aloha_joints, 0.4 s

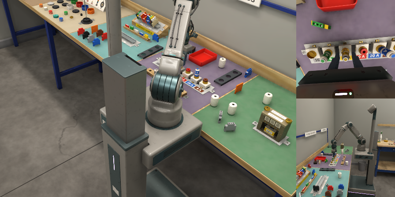R joints -33 39 6 101 -5 40 41, 476 316 70, 0 0 -100, 0 -100 0, 38. Torso joints 531. Base. Camera -638 -688 968, 52 59 -62, 77 -64 3
[-0.574, 0.673, 0.099, 1.765, -0.094, 0.705, 0.720, 0.35, 0.531, 0.000, 0.000, 0.000]

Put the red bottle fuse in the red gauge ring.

[-0.586, 0.580, 0.106, 1.807, -0.084, 0.755, 0.732, 0.35, 0.531, 0.000, 0.000, 0.000]
